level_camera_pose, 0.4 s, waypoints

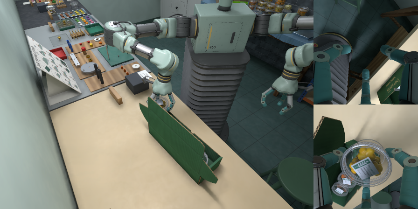R -1 663 637, -15 98 -11, 77 19 60, 83, tips 0 -52 147, 43 26 147, -39 25 146. L 535 640 600, -4 98 -19, 14 -19 -97, 70, tips 0 43 145, 37 -21 145, -37 -21 145. Base. Camera 805, -1 72 70, 100 2 0
R500666409485598489577519560083t500500500i500500500m500500500 L634660400496598481514481403070t500500500i500500500m500500500 B500500500

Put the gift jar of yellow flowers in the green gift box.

R513667389485598488578519560068t500508500i483492497m516495497 L634660400496598480514481403070
